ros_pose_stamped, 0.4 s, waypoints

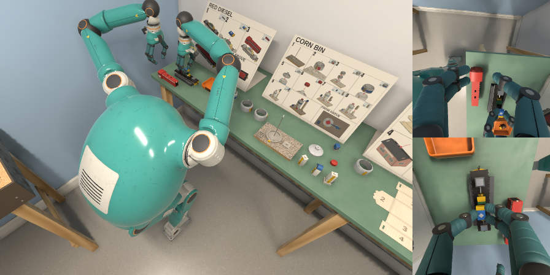R 452 183 924, 1 1 -100, -100 6 -1, 10, tips 0 -14 145, 12 13 146, -12 13 146. L 393 320 947, 0 0 -100, 100 -4 0, 40, tips 0 29 145, 12 -28 146, -12 -28 146. Base. Camera -225 -474 1588, 49 36 -80, 64 -77 4
right_pose: {position: {x: 0.4518, y: 0.1827, z: 0.9244}, orientation: {x: -0.685, y: 0.729, z: 0.002, w: 0.008}}
right_gripper: {position: 0.0099}
right_thumb: {thumb_x: 0.0000, thumb_y: -0.0138, thumb_z: 0.1447}
right_index: {index_x: 0.0115, index_y: 0.0131, index_z: 0.1463}
right_middle: {middle_x: -0.0115, middle_y: 0.0132, middle_z: 0.1458}
left_pose: {position: {x: 0.3934, y: 0.3201, z: 0.9472}, orientation: {x: -0.721, y: -0.693, z: 0.001, w: 0.001}}
left_gripper: {position: 0.0398}
left_thumb: {thumb_x: 0.0000, thumb_y: 0.0292, thumb_z: 0.1454}
left_index: {index_x: 0.0115, index_y: -0.0278, index_z: 0.1463}
left_middle: {middle_x: -0.0115, middle_y: -0.0276, middle_z: 0.1462}
base: {forward: 0.0000, left: 0.0000, turn_left: 0.000}

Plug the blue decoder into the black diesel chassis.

right_pose: {position: {x: 0.4490, y: 0.1829, z: 0.9224}, orientation: {x: -0.688, y: 0.726, z: 0.003, w: 0.005}}
right_gripper: {position: 0.0000}
right_thumb: {thumb_x: 0.0000, thumb_y: 0.0097, thumb_z: 0.1322}
right_index: {index_x: 0.0115, index_y: -0.0079, index_z: 0.1363}
right_middle: {middle_x: -0.0115, middle_y: -0.0053, middle_z: 0.1378}
left_pose: {position: {x: 0.3940, y: 0.3201, z: 0.9477}, orientation: {x: -0.721, y: -0.692, z: 0.001, w: 0.002}}
left_gripper: {position: 0.0400}
left_thumb: {thumb_x: 0.0000, thumb_y: 0.0289, thumb_z: 0.1455}
left_index: {index_x: 0.0115, index_y: -0.0273, index_z: 0.1462}
left_middle: {middle_x: -0.0115, middle_y: -0.0271, middle_z: 0.1462}
base: {forward: -0.0005, left: -0.0001, turn_left: 0.000}
